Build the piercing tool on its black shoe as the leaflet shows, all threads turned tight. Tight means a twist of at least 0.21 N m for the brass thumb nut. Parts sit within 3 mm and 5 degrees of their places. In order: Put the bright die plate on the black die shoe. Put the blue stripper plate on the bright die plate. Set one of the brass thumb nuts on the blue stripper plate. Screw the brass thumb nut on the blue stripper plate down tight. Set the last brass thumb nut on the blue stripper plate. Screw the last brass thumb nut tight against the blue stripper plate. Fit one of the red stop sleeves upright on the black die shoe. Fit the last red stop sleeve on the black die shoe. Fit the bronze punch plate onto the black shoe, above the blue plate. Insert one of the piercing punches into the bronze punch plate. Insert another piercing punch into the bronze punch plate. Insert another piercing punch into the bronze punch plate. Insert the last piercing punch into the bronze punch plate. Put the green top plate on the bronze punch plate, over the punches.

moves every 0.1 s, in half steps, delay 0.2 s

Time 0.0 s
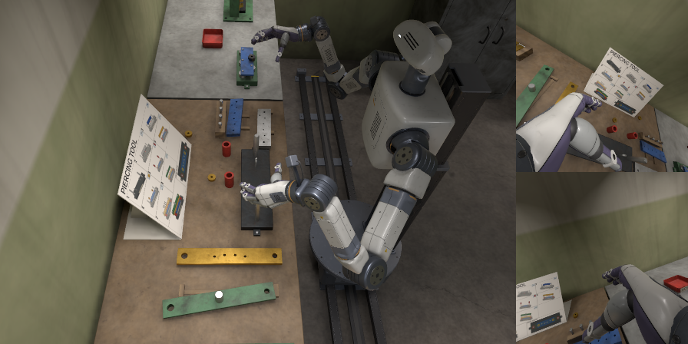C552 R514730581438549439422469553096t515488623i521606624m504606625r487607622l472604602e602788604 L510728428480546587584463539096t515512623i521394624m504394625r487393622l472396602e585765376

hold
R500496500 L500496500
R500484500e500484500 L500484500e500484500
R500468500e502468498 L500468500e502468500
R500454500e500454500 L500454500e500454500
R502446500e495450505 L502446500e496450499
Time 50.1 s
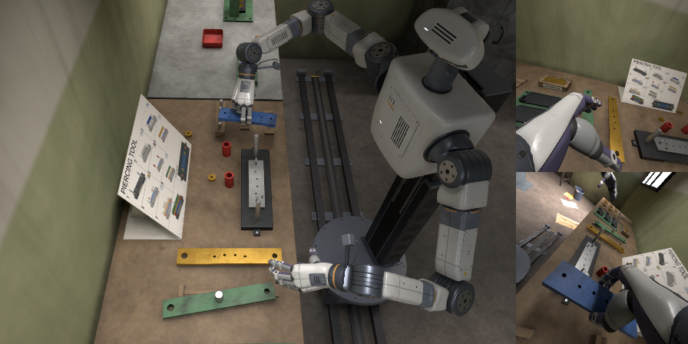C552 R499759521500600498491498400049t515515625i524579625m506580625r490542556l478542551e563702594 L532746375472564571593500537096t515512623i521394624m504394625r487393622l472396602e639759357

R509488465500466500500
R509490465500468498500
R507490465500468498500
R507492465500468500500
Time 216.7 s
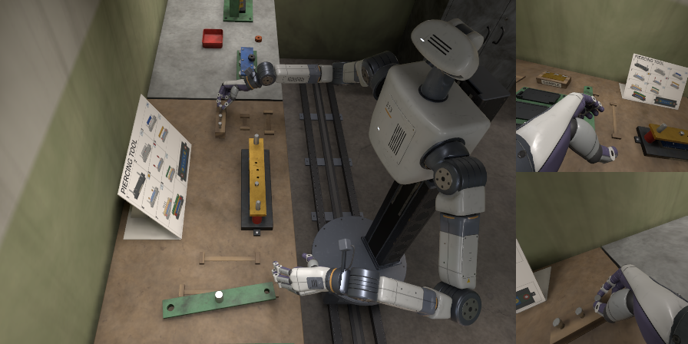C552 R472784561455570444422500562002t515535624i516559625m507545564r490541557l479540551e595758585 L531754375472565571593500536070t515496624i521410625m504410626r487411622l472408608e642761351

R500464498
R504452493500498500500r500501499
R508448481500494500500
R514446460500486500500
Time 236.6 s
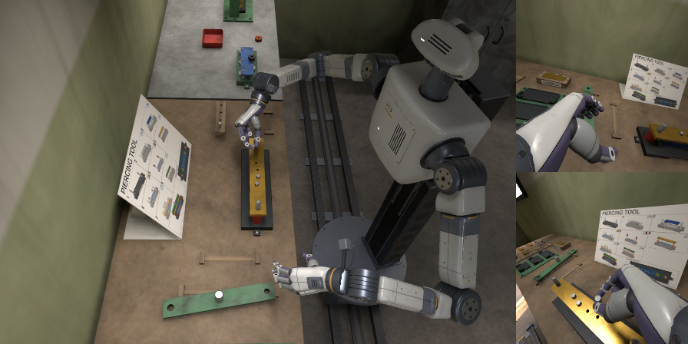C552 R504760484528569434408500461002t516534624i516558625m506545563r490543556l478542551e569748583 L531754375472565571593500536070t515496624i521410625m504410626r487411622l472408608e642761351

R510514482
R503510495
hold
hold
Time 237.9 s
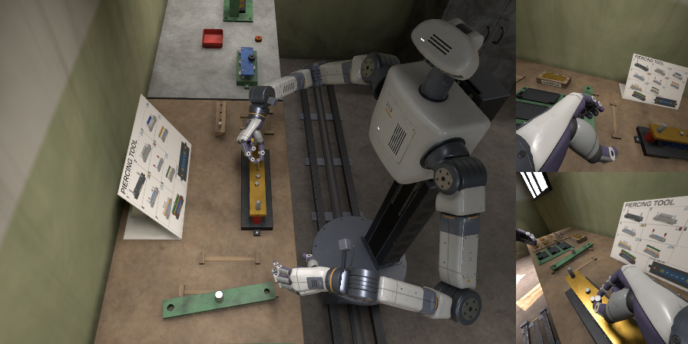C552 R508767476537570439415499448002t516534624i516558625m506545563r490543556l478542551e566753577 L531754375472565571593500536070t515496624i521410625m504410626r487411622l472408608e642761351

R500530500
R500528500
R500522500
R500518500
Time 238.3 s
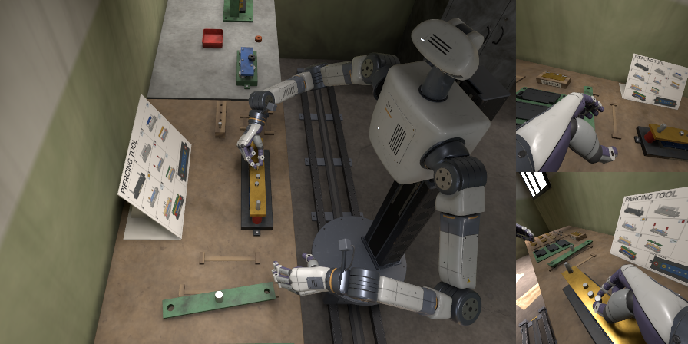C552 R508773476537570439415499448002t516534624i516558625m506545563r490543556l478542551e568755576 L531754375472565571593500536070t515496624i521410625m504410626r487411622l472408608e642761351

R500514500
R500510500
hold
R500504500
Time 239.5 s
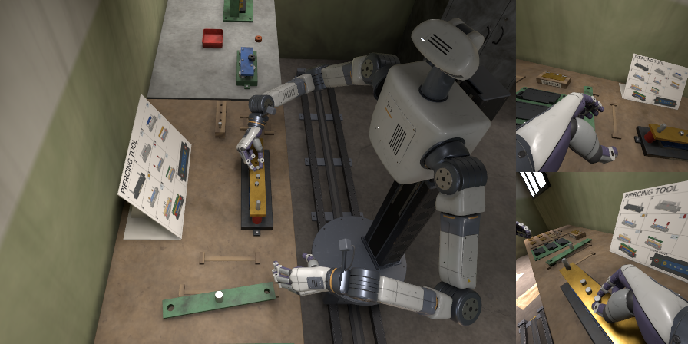C552 R508776476537570439415499448005t517532625i516559625m506545563r490543556l478542551e569756575 L531754375472565571593500536070t515496624i521410625m504410626r487411622l472408608e642761351

Rt497492500i498510500m500499504r500498507l500499503
Ri498509500m500499507r500500505l501498505
Rt497496500r500500503l500500503
Rt497498500i499505500m500499506r500499505l501499505
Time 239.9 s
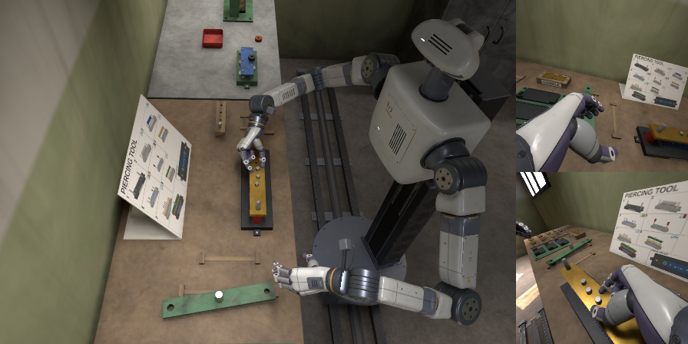C552 R508776476537570438415499448015t517526624i515567625m506544567r490541561l478541554e569757575 L531754375472565571593500536070t515496624i521410625m504410626r487411622l472408608e642761351

Rt498504499i500499500m500500504
Rt499509498i501493499m500501501r500499501l501499501
Rt500513497i502488498m500500497r500500497l500500497
Rl501500497
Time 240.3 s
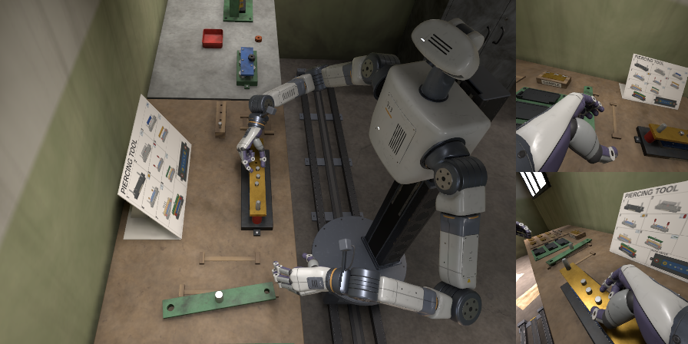C552 R508776476537570438415499448016t516526624i515571625m506543573r490540566l479539559e569757575 L531754375472565571593500536070t515496624i521410625m504410626r487411622l472408608e642761351

R500500500m500500497r500500497
R500494502t499504500i500498500m500500497r500500497l501501498
R497482505t499499501i499503501m500500497l500500498
R494460509t500498501m500500497r500501497l500500498 L500500500
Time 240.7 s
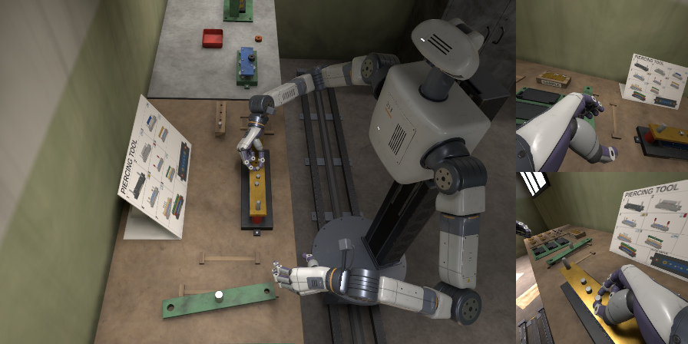C552 R508777476537570439415500448002t516535622i517561623m507543570r490540562l479539556e569757575 L531754375472565571593500536070t515496624i521410625m504410626r487411622l472408608e642761351

R492448511t499491502i498506502m500501501r500501501l500500501
R494452509i499505501m500499504r500498504l500499503
R497468505r500498504
R500484502i500501500m500499504r500499503l500499503
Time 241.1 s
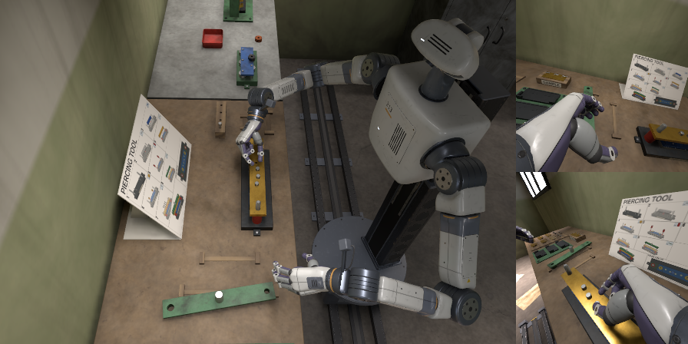C552 R507769478537570439415499448009t515530624i515565625m507543568r490541561l479540555e567754577 L531754375472565571593500536070t515496624i521410625m504410626r487411622l472408608e642761351

hold
Rr500501501
Rm500501501r500501501l500501501
R498500502500502500500r500501501
R496500507500504500500m500501501
R492498521500510500500m499501501r500500501
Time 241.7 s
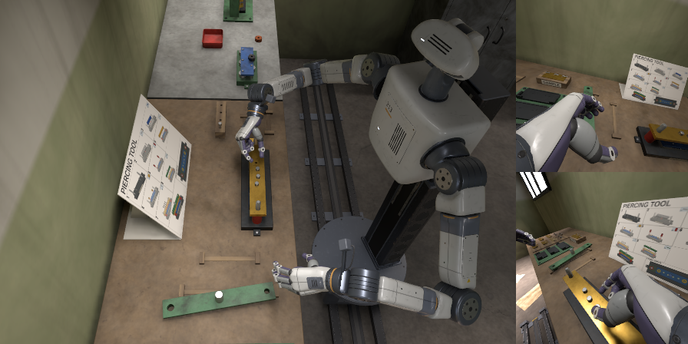C552 R507765478537570439415499448014t515526625i515568625m507542573r490540565l479539559e566752578 L531754375472565571593500536070t515496624i521410625m504410626r487411622l472408608e642761351

R482494539500518500500
R474494558500526500500
R465492572500534500500
R461492582500538500500m500500501
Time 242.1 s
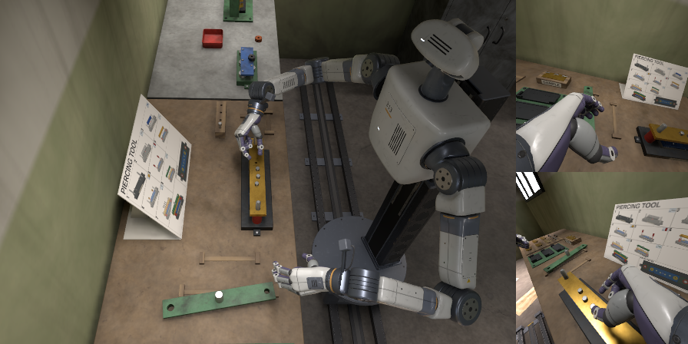C552 R504765484531570435410499456015t515526625i515568625m506543574r490540566l478539559e570749583 L531754375472565571593500536070t515496624i521410625m504410626r487411622l472408608e642761351

R461496582500538500500
R460502584500540500500
R461512582502540500500e538486524
R461520582502540500500e536498514
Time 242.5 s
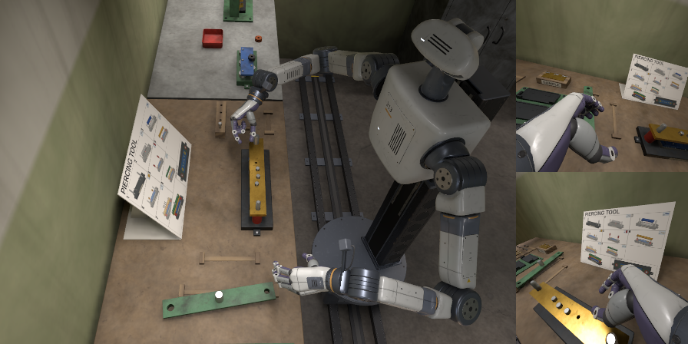C552 R496764498515570430402499478014t515526625i515568625m506543574r490540566l478539559e576743589 L531754375472565571593500536070t515496624i521410625m504410626r487411622l472408608e642761351

R461526582500538500500e535508507
R460528584500538500500
R461532582500540498500
R461532580500540500500
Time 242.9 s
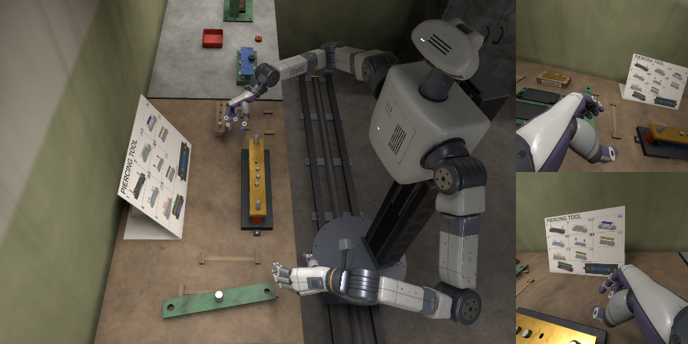C552 R486768517493570429400500510014t515526625i515568625m506543574r490540566l478539559e585743593 L531754375472565571593500536070t515496624i521410625m504410626r487411622l472408608e642761351

R462534576500538500500
R463534570500536500500
R471534553502528500500
R479532534502520500500
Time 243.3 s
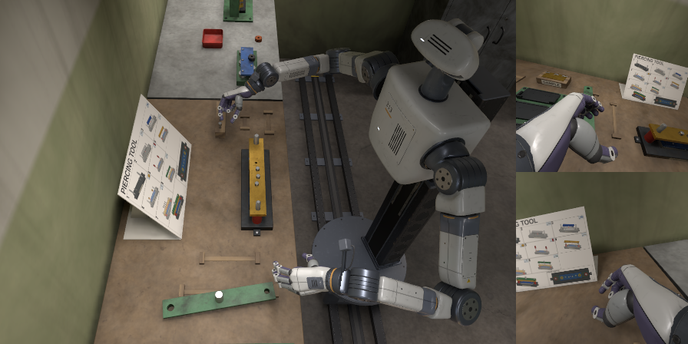C552 R478773532476570432406500534014t515526625i515568625m506543574r490540566l478539559e589748591 L531754375472565571593500536070t515496624i521410625m504410626r487411622l472408608e642761351

R489522516
R495514503500504500500
R498506500
hold
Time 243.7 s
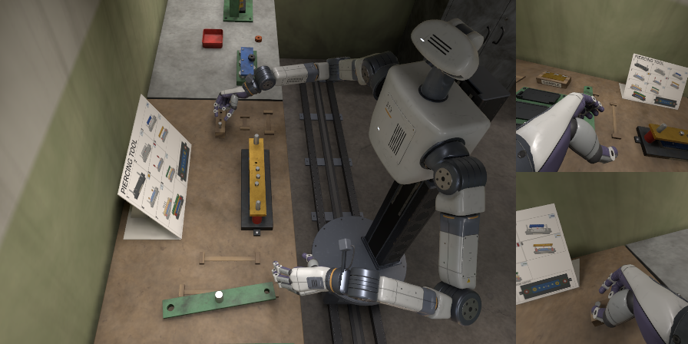C552 R473780541466570437412500547014t515526625i515568625m506543574r490540566l478539559e590754586 L531754375472565571593500536070t515496624i521410625m504410626r487411622l472408608e642761351

hold
R500506498
R499514496
R497526493
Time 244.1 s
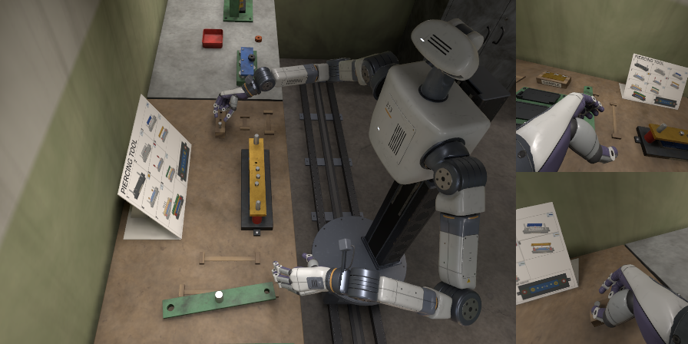C552 R473780541466570437412500548014t515526625i515568625m506543574r490540566l478539559e590755586 L531754375472565571593500536070t515496624i521410625m504410626r487411622l472408608e642761351

R495530493
R497526493
R499516496
hold
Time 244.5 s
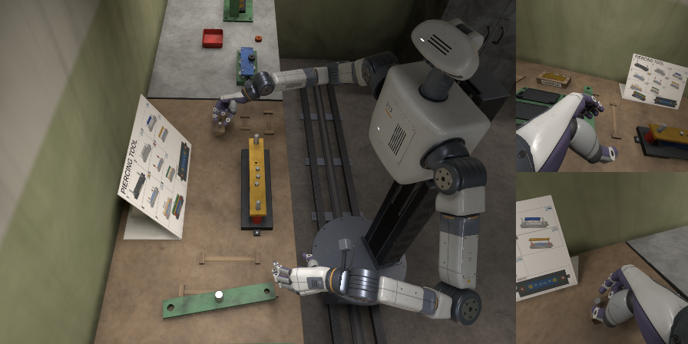C552 R472786539466570437412500548014t515526625i515568625m506543574r490540566l478539559e590757584 L531754375472565571593500536070t515496624i521410625m504410626r487411622l472408608e642761351

hold
hold
Rt500506500i500495500
hold
Ri500495500
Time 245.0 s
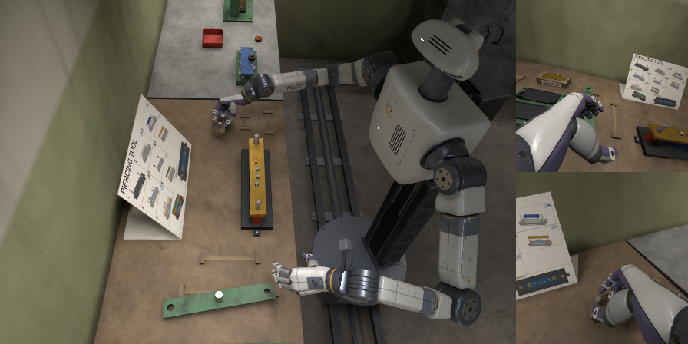C552 R472787539466570437412500548014t515526625i515568625m506543574r490540566l478539559e590758583 L531754375472565571593500536070t515496624i521410625m504410626r487411622l472408608e642761351

Rt500505500i500495500
Rt500505500i500495500
Rt500505500i500495500
Rt500502499i500498499
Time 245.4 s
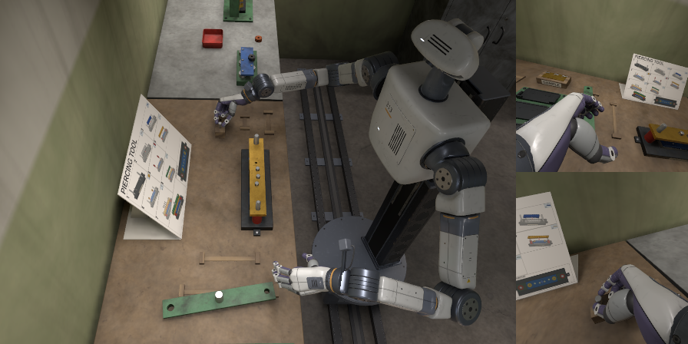C552 R472787539466570437412500548004t515533625i515561626m506543574r490540566l478539559e590758583 L531754375472565571593500536070t515496624i521410625m504410626r487411622l472408608e642761351

Rt501505498i501494498m500500499r500500499
Rt501510496i502490496m500500497r500500497l501500497
Rt501512496i502489496
R500498500m500500497r500500497
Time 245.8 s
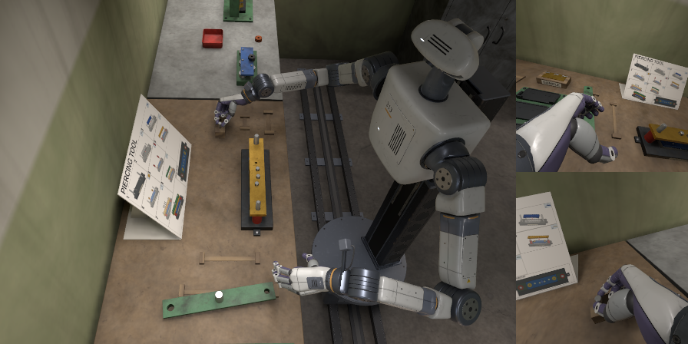C552 R472787539466570437412500548002t515534624i516559625m506543574r490540566l478539559e590758583 L531754375472565571593500536070t515496624i521410625m504410626r487411622l472408608e642761351

R500492500m500500497r500500497l501500498
R500488500m500500497l500500498
R500486500i501491497m500500497r500500497l500500498
R499488496t503503499i501496499m500500497r500500497l500500498
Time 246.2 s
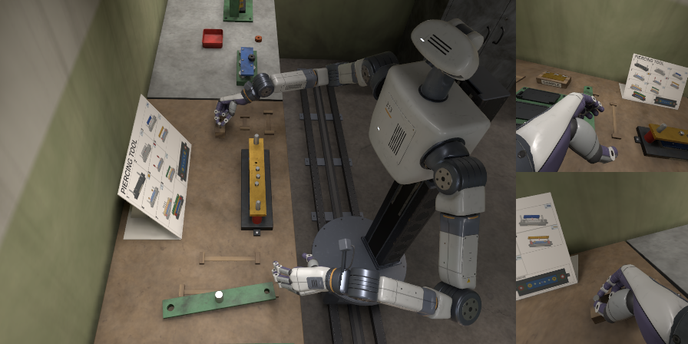C552 R472786539466570437412500548000t514537623i516557624m506544570r491540562l479539556e590758583 L531754375472565571593500536070t515496624i521410625m504410626r487411622l472408608e642761351

R499494496
Rt501500500i500499500m500501498r499501499l500501499
Rm500501498
Rt500499502i499506502m500500508r500500507l500499506
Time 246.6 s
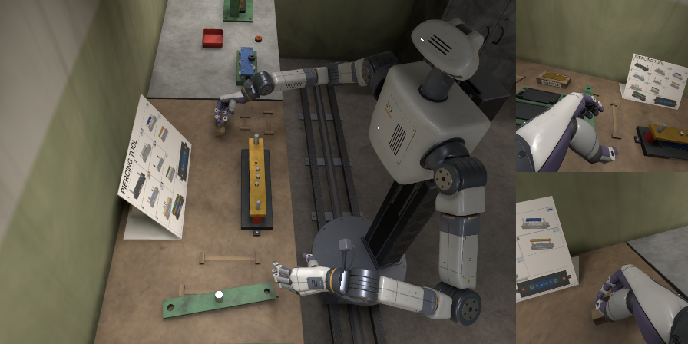C552 R472784539466570437412500548000t515541622i517553623m506544567r491540559l479540553e589757584 L531754375472565571593500536070t515496624i521410625m504410626r487411622l472408608e642761351

Rt500499502i499506502m500499508
Rt500500502r500500506
Rt500503500l500500502
R500502500t500502499i500497499
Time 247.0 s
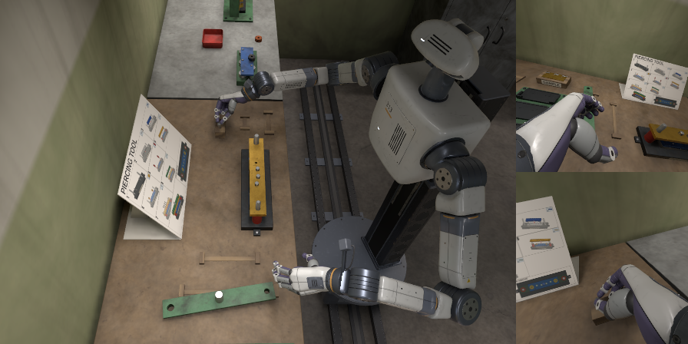C552 R472784539466570437412500548000t515540624i516559625m506544573r491540565l479539558e589757584 L531754375472565571593500536070t515496624i521410625m504410626r487411622l472408608e642761351

R500504500t501506498i501492498m500500499r500500499l500501499
Rt500507497i501490497m500500497r500500497l501500497
Rt500507498i501492498l501500497
R500500500t500508497l501500498
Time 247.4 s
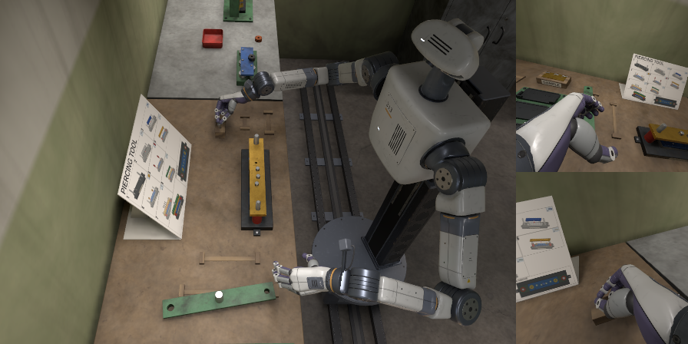C552 R472784539466570437412500548000t516543623i516554624m506544573r490540565l479539558e589757584 L532754375472565571593500536070t515496624i521410625m504410626r487411622l472408608e642761351

Rt500504498i501495498m500500499r500500499
Rt500495500i500503500m500500501r500500501l500500501
Rt499486501i499511500m500500502r500500502l500500502
Rt499484501i498513501
Rm500500502r500500502l500500502
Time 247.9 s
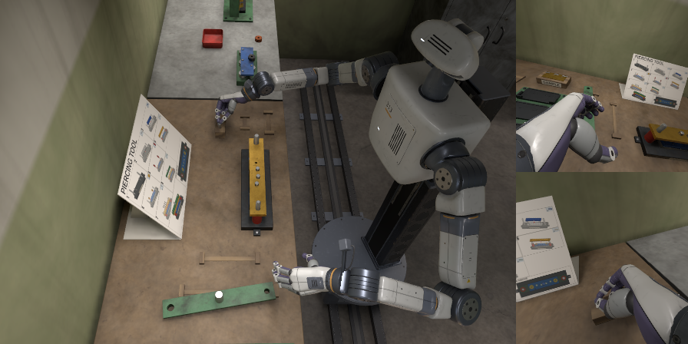C552 R472784539466570437412500548000t516541623i517555624m506544572r490540563l479539557e589757584 L531754375472565571593500536070t515496624i521410625m504410626r487411622l472408608e642761351

hold
hold
hold
R502496502
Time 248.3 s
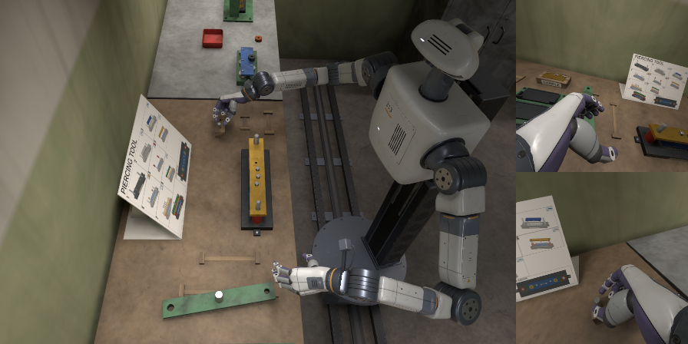C552 R472784539466570437412500548013t515527624i515567625m506544574r490540566l479539559e589757584 L531754375472565571593500536070t515496624i521410625m504410626r487411622l472408608e642761351

R503488505
R505482507
R505480507
R505484505
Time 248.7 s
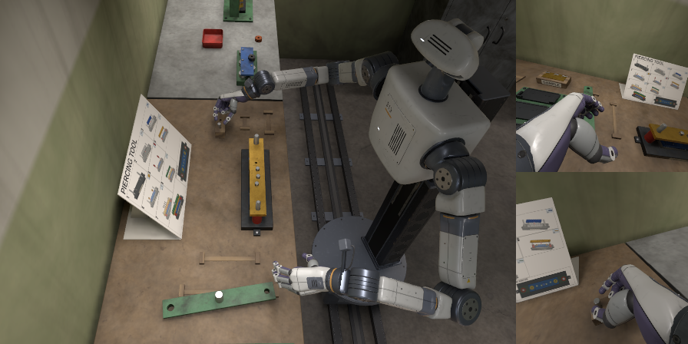C552 R473783540465570437412500548014t515526624i515567625m506544574r490540566l479539559e590757584 L531754375472565571593500536070t515496624i521410625m504410626r487411622l472408608e642761351

hold
hold
hold
hold
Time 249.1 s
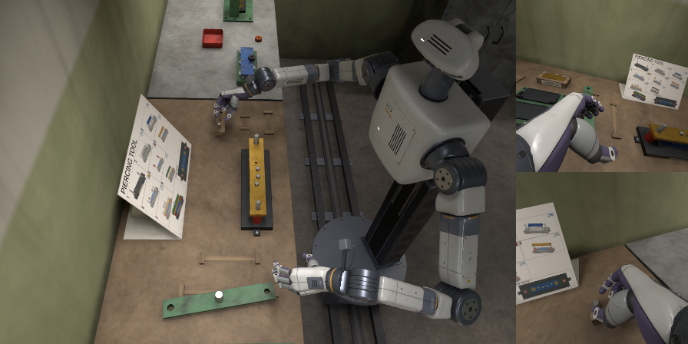C552 R473780541466570437412500548014t515526624i515567625m506544574r490540566l479539559e590755586 L531754375472565571593500536070t515496624i521410625m504410626r487411622l472408608e642761351

R496506497
R493514494
R491526492
R492532490
R494528491
R497516495
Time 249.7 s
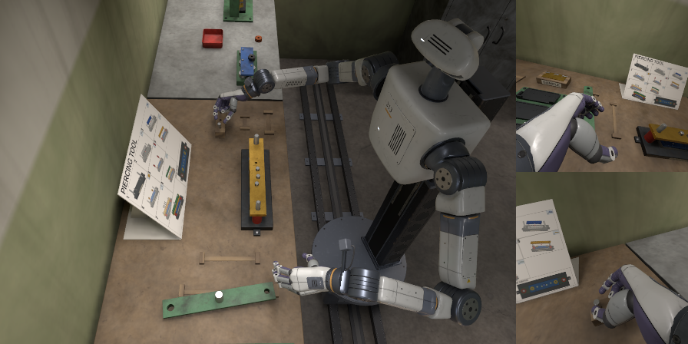C552 R472784539466570437412500548014t515526624i515567625m506544574r490540566l479539559e589757584 L531754375472565571593500536070t515496624i521410625m504410626r487411622l472408608e642761351

R498508498
hold
hold
hold
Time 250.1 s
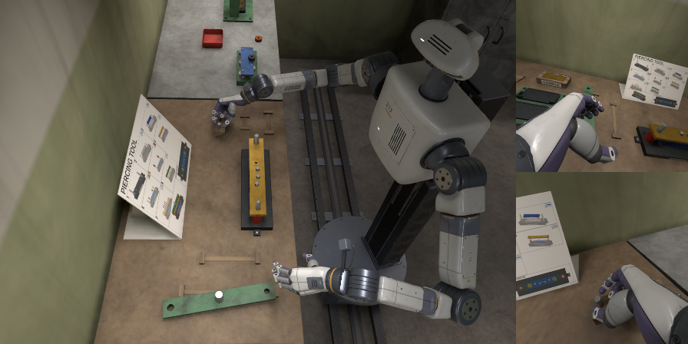C552 R471787538466570437412500548014t515526624i515567625m506544574r490540566l479539559e589759582 L531754375472565571593500536070t515496624i521410625m504410626r487411622l472408608e642761351

Rt500505500i500495500
hold
Ri500495500
Rt500504500i501495500
Ri501495500
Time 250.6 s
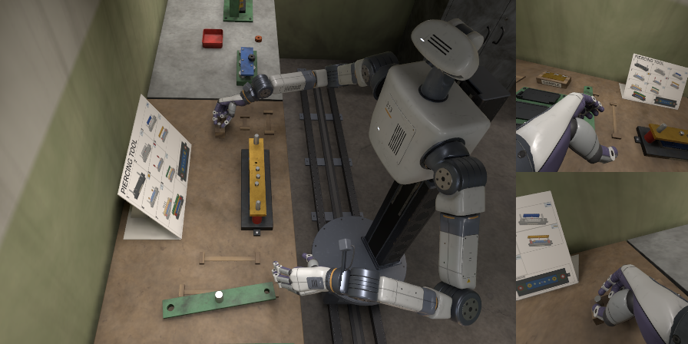C552 R471787538466570437412500548008t515530624i515563625m506544574r490540566l479539559e589759582 L531754375472565571593500536070t515496624i521410625m504410626r487411622l472408608e642761351

Rt500503500i501495500
Rt500499500i500495500
Rt500503499i500496498
Rt501507498i501493497m500500498r500501498l500500498
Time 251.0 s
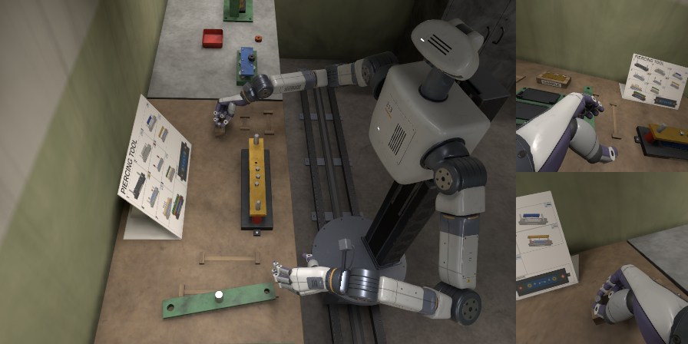C552 R471787538466570437412500548004t515532624i516559626m506544574r490540566l479539559e589759582 L531754375472565571593500536070t515496624i521410625m504410626r487411622l472408608e642761351

Rt502513496i502490496m500500497r500500497l501500497
R500498500m500500497
R500492500t501511497m500500497r500500497l501501497
R500488500m500500497r500500497
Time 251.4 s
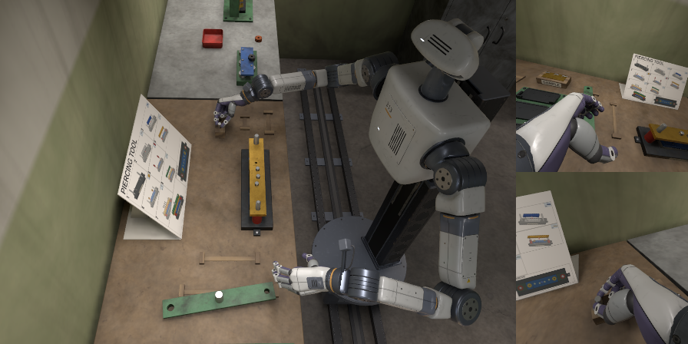C552 R471787538466570437412500548002t515533624i516557625m506544572r490540564l479539557e589759582 L531754375472565571593500536070t515496624i521410625m504410626r487411622l472408608e642761351

R500486500m500500497l500500498
R500490500m500500497r500500497l500500498
R500494500
Rm500500497r500501497l500501498
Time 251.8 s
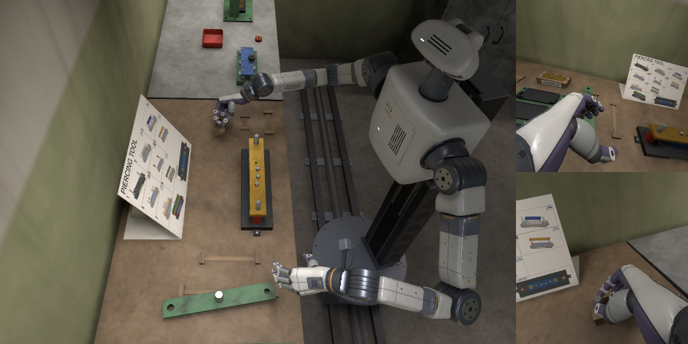C552 R471785538466570437412500548002t515534624i516557625m506544568r491540560l479540554e589758583 L531754375472565571593500536070t515496624i521410625m504410626r487411622l472408608e642761351

hold
hold
R500496500m500500497r499501499l500501499
R500488500
R500476500
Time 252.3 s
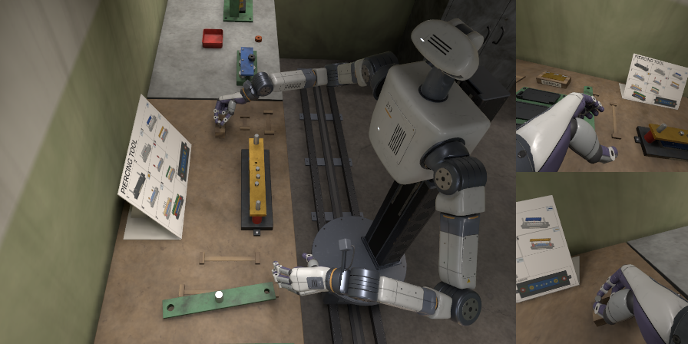C552 R471784538466570437412500548002t515534624i516557625m506544565r490541557l479541552e589758583 L531754375472565571593500536070t515496624i521410625m504410626r487411622l472408608e642761351

R500464500m500501499r500501499
R503456495500496500500
R509454488498492500500
R518460473498484500500
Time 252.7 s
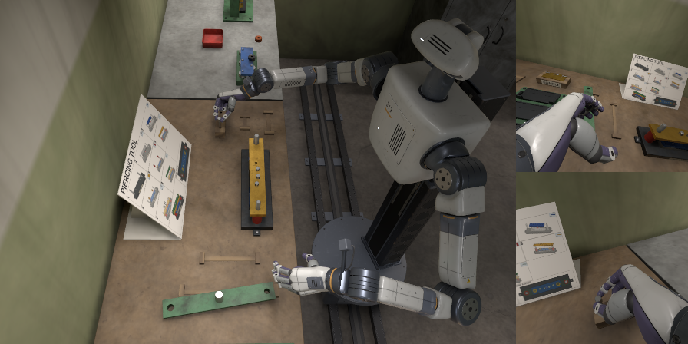C552 R471779538466570437412500548002t515534624i516557625m507545563r490542557l478541552e588757584 L531754375472565571593500536070t515496624i521410625m504410626r487411622l472408608e642761351

R527462457498476500500
R536466442498468500500e492458527
R540470435498462502500e490458527
R543474429498460502500e487462522
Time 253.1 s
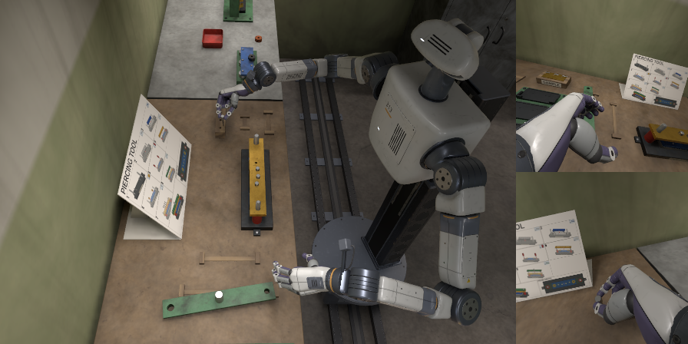C552 R477770530477569432406501533003t515534624i516557625m507545562r490542556l478541551e587749589 L531754375472565571593500536070t515496624i521410625m504410626r487411622l472408608e642761351

R543478429498460502500
R541476431498460502500
R541478431496460501500
R543482429496460499500
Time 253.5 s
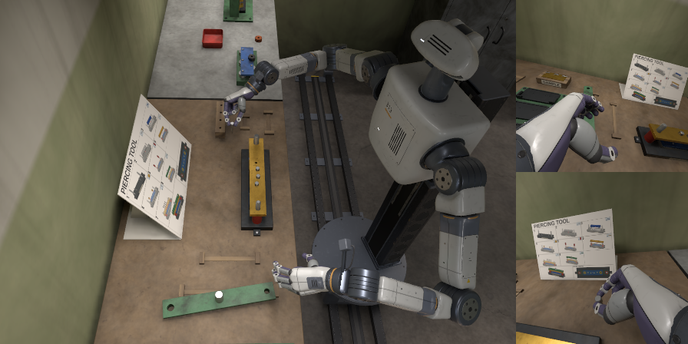C552 R487765515496568427400499505003t515534624i516557625m507545562r490542556l478541551e583742593 L531754375472565571593500536070t515496624i521410625m504410626r487411622l472408608e642761351

R543484429496460499500
R541484429498460500500
R541488429498462500500
R541494429496462499500
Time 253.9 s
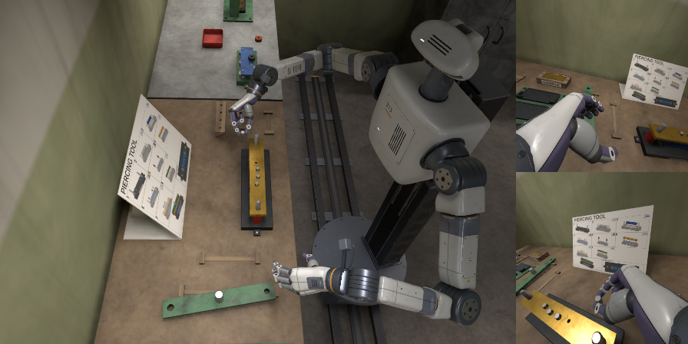C552 R495761502515566427402499480003t515534624i516557625m507545562r490542556l478541551e579742591 L531754375472565571593500536070t515496624i521410625m504410626r487411622l472408608e642761351

R538500432496464499500
R529508447498470500500
R522516462498478500500
R515516479498488500500
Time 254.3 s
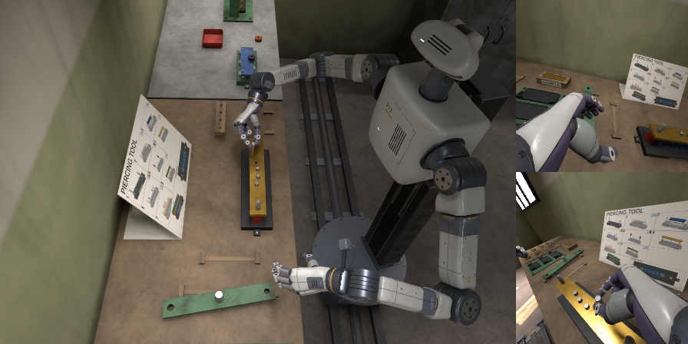C552 R505761486535565433412499453003t515534624i516557625m507545562r490542556l478541551e570749583 L531754375472565571593500536070t515496624i521410625m504410626r487411622l472408608e642761351

R506512491
Rt502510497r500501499l500500499
hold
hold
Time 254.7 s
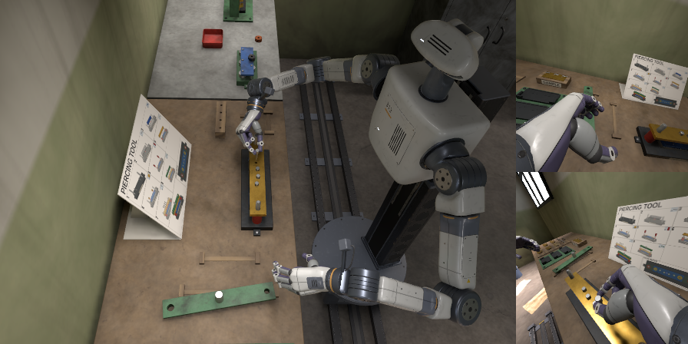C552 R507763483539565434415499448003t515534624i516557625m507545562r490542556l478541551e570751581 L531754375472565571593500536070t515496624i521410625m504410626r487411622l472408608e642761351

R500504500500500498500
R498506502499500496500
R498510502499500496500
R498514500499500496500
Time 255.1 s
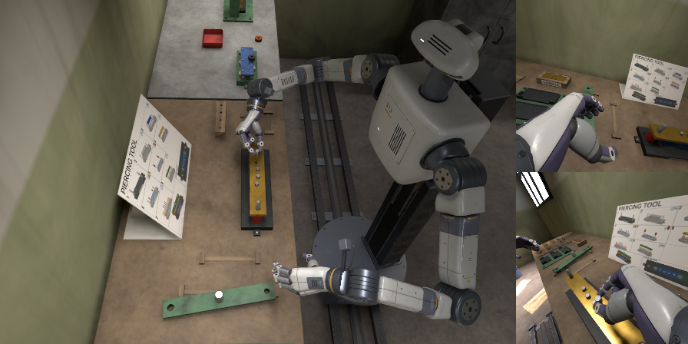C552 R507764483540564435415499448003t515534624i516557625m507545562r490543555l478542550e570751581 L531754375472565571593500536070t515496624i521410625m504410626r487411622l472408608e642761351

R500518500
R500522500
R500526500
R500532500
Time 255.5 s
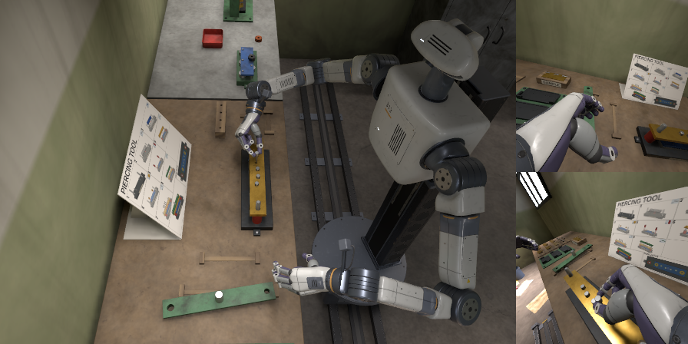C552 R507767484541563434415501448003t515534624i516557625m507545562r490543555l478541550e570753580 L531754375472565571593500536070t515496624i521410625m504410626r487411622l472408608e642761351

R500532500
R500528500
R500524500
R500520500
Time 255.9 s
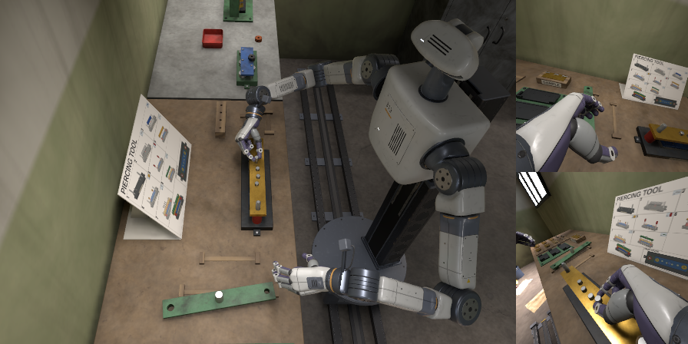C552 R507774483541563434415501448003t515534624i516557625m507545562r490543555l478541550e572755579 L531754375472565571593500536070t515496624i521410625m504410626r487411622l472408608e642761351

R500516500
R500510500
hold
hold
